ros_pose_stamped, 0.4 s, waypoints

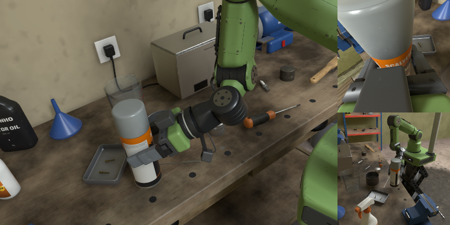R 441 268 140, 68 62 -38, 67 -74 0, 73. Camera 22 515 551, 62 -53 -57, -72 -68 -15
pose: {position: {x: 0.4407, y: 0.2683, z: 0.1402}, orientation: {x: -0.775, y: -0.299, z: -0.519, w: 0.202}}
gripper: {position: 0.0728}

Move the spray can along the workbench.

pose: {position: {x: 0.4418, y: 0.1772, z: 0.1790}, orientation: {x: -0.803, y: -0.207, z: -0.540, w: 0.142}}
gripper: {position: 0.0698}
